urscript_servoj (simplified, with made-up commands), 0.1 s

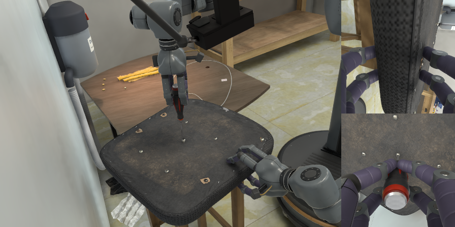R joints 73 53 -64 76 -103 99 159, 678 -323 370, 0 0 -100, 76 65 0, 0, tips 23 -10 176, 22 8 175, -22 6 174, -22 -10 175. L joints 39 15 -51 49 -69 67 -100, 647 -111 167, -11 -90 -42, -5 -42 91, 63, tips 22 46 175, 22 -37 175, -22 -37 175, -22 45 175. Torso joints 525. Camera 1243 319 873, -53 -65 -54, -71 69 -14
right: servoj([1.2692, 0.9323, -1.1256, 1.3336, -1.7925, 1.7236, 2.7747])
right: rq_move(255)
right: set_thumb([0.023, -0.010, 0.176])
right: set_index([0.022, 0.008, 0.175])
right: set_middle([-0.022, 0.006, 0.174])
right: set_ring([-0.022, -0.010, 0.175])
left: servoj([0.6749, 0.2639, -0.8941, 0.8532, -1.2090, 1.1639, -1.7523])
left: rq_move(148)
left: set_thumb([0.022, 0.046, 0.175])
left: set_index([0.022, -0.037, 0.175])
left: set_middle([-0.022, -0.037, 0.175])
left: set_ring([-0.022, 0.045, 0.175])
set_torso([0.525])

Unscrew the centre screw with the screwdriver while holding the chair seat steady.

right: servoj([1.2702, 0.9324, -1.1309, 1.3319, -1.7911, 1.7193, 2.6039])
right: set_thumb([0.021, 0.001, 0.170])
right: set_index([0.023, -0.008, 0.167])
right: set_middle([-0.021, -0.007, 0.167])
right: set_ring([-0.021, 0.007, 0.167])
left: servoj([0.6809, 0.2671, -0.9025, 0.8582, -1.2228, 1.1587, -1.7436])
left: rq_move(172)
left: set_thumb([0.022, 0.015, 0.166])
left: set_index([0.023, 0.006, 0.158])
left: set_middle([-0.021, 0.007, 0.156])
left: set_ring([-0.021, -0.003, 0.161])
